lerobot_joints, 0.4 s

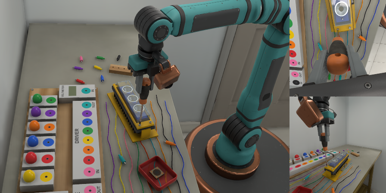R joints -22 -4 92 0 91 -89, 579 204 230, 0 0 -100, -94 -34 0, 32. Camera 772 1084 971, -17 -74 -65, -99 13 10
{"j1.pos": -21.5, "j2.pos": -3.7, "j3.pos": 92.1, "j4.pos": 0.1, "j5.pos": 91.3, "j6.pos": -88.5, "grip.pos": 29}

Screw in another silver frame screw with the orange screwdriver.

{"j1.pos": -21.5, "j2.pos": -3.7, "j3.pos": 92.8, "j4.pos": 0.0, "j5.pos": 90.8, "j6.pos": -82.9, "grip.pos": 21}
